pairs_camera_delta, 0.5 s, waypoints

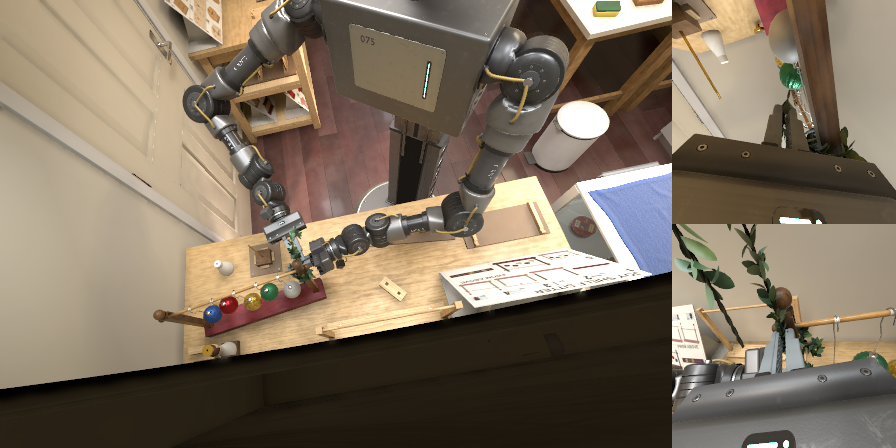R -102 95 876, 44 88 -19, -90 44 -4, 7. L -131 135 957, -91 42 4, 22 54 -81, 7. Base. Camera 1104, -14 -37 -92

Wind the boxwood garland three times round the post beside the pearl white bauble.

R: position x=+0 y=+0 z=+0 rotation rx=+0.0 ry=+0.0 rz=-0.1 grip=-3 | L: position x=-1 y=+2 z=-1 rotation rx=-20.7 ry=+7.9 rz=-0.6 grip=-1 | base forward=+0 left=+0 turn_left=+0.0
